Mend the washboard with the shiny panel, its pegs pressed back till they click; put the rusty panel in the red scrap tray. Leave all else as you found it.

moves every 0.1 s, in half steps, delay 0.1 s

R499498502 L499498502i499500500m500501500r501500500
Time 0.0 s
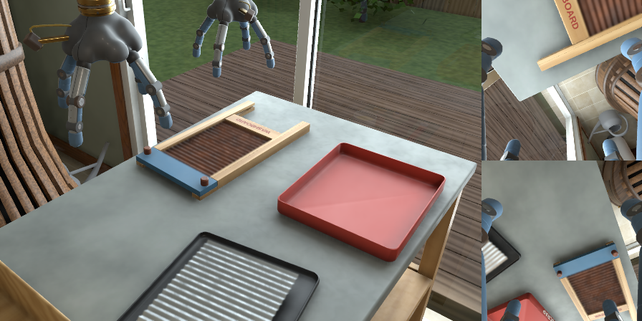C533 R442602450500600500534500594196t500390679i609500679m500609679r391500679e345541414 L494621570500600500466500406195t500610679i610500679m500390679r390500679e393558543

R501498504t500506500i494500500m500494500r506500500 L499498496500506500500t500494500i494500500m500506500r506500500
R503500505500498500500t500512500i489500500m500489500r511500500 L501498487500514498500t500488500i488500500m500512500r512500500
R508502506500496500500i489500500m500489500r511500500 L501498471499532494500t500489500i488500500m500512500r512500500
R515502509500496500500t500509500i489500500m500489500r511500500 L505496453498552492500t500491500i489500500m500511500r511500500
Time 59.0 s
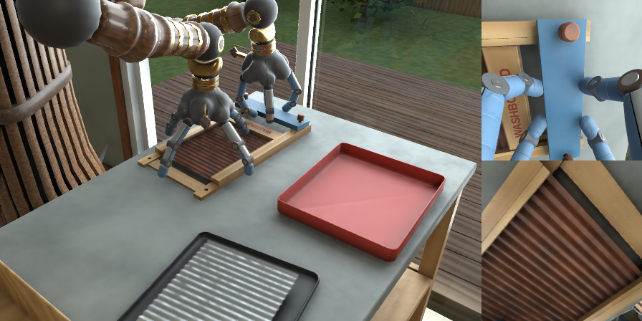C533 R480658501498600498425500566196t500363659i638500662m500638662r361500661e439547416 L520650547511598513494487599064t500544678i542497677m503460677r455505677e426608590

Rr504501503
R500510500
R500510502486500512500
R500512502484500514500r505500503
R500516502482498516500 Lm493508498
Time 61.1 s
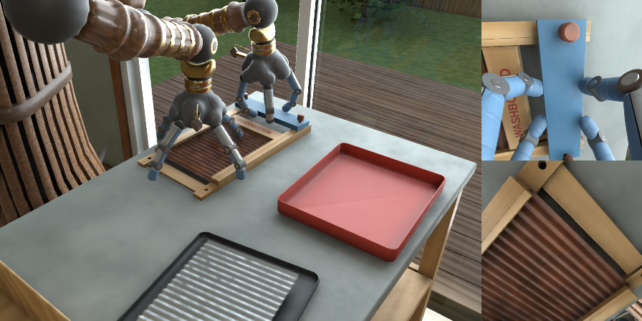C533 R475658495497600496424500566196t500363659i638500662m500638662r358500659e436544413 L520650547511599513494487599064t500544678i542497677m503460677r455505677e426608590

R474528470
R472528466
R472526466476500522500
R472526466
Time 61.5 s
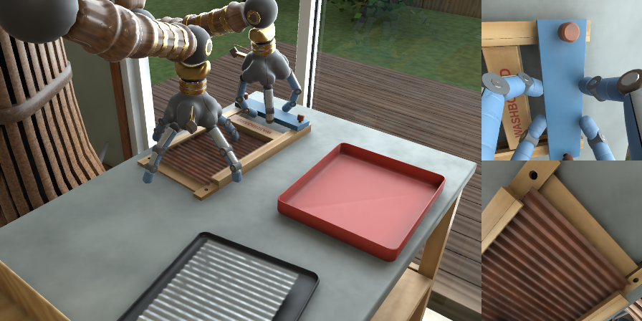C533 R472658492497600496424500565196t500363659i638500662m500638662r359500660e432543410 L520650547511599513494487599064t500544678i542497677m503460677r455505677e426608590

R472528468
R472528468r520500509
R472528468
R474526470
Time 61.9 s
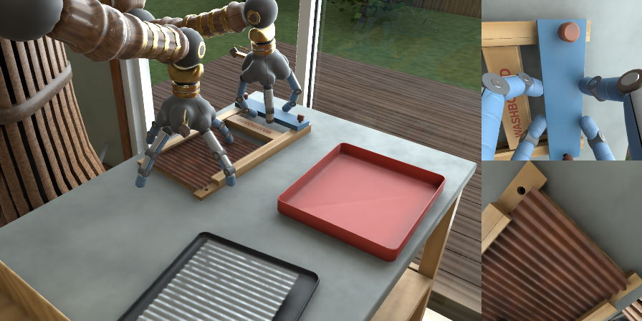C533 R469658488497600496424500565196t500363659i638500662m500638662r359500660e428541407 L520650547511599513494487599064t500544678i542497677m503460677r455505677e426608590

R480526476
hold
Rr520500509
hold
R486528484 Lt500492498i491510497m493509497r511493497
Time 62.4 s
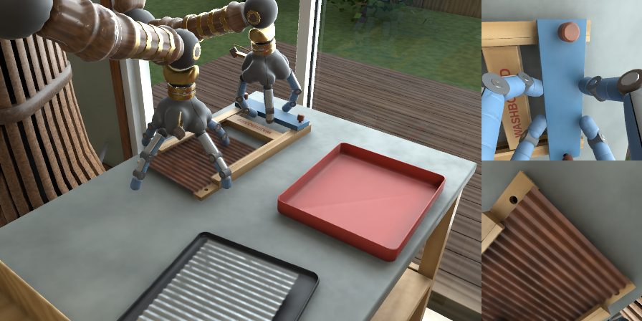C533 R467658486497600496424500565196t500363659i638500662m500638662r360500660e427540407 L520650547511599513494487599064t500544678i542497677m503460677r455505677e426608590

R480528476r520501510
R470526466r521501510
R462526454
R456524448
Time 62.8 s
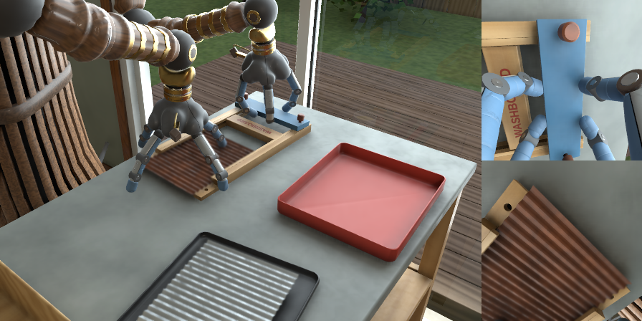C533 R464657483497600496424500565196t500363659i638500662m500638662r360500660e423539404 L520650547511599513494487599064t500544678i542497677m503460677r455505677e426608590

R452524444
R452524442478500520500
R452524442
R452522444
